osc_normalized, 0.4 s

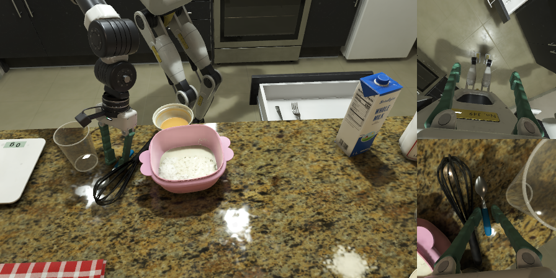R 580 -779 928, 9 -33 -94, -96 -26 0, 25. L 353 -22 1293, 0 -1 -100, 0 -100 1, 124. Camera 1131 -973 1564, -48 49 -73, 73 69 -2

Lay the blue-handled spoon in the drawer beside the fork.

[0.000, -0.001, 0.000, -0.010, 0.003, -0.003, 1.00, 0.000, 0.000, 0.000, 0.000, 0.000, 0.000, -1.00]
